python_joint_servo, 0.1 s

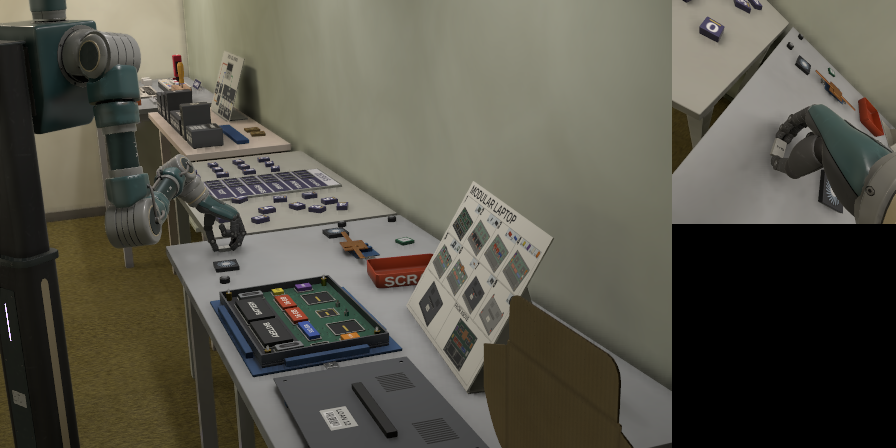R joints -10 12 -27 113 -27 -84 67, 391 -126 15, 0 0 -100, 79 -62 -1, 26, tips 15 24 125, 24 65 126, 6 66 125, -10 40 66, -22 39 60. Torso joints 813. Base. Camera -1223 -1693 704, 77 58 -28, 59 -80 -4
arm.servo_j([-0.168, 0.217, -0.470, 1.975, -0.476, -1.472, 1.168])
arm.gripper.move(0.026)
arm.move_thumb(0.015, 0.024, 0.125)
arm.move_index(0.024, 0.065, 0.126)
arm.move_middle(0.006, 0.066, 0.125)
arm.move_ring(-0.010, 0.040, 0.066)
arm.move_little(-0.022, 0.039, 0.060)
torso.move(0.813)
base.move(0.000, 0.000, 0.000)

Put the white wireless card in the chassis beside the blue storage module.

arm.servo_j([-0.169, 0.217, -0.472, 1.969, -0.477, -1.470, 1.169])
arm.gripper.move(0.012)
arm.move_thumb(0.016, 0.032, 0.123)
arm.move_index(0.024, 0.063, 0.125)
arm.move_middle(0.006, 0.065, 0.124)
arm.move_ring(-0.010, 0.040, 0.064)
arm.move_little(-0.021, 0.039, 0.058)
